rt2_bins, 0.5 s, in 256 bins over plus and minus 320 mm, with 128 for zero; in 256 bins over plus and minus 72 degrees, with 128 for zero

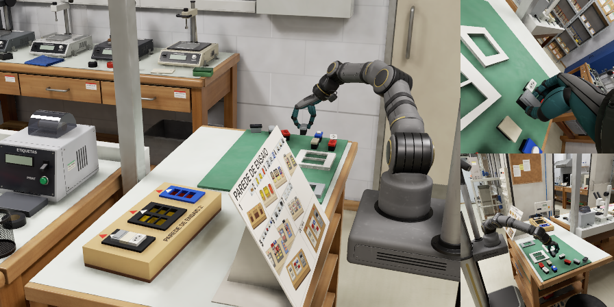R 429 -447 91, 0 0 -100, 99 10 0, 19, tips 13 23 104, 18 55 105, 3 55 105. Base. Camera 17 1503 793, 30 -87 -38, -94 -33 0

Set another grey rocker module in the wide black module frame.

0 128 129 128 128 128 128 242 128 128 128 128 128 128 128 128 128 127 162 128
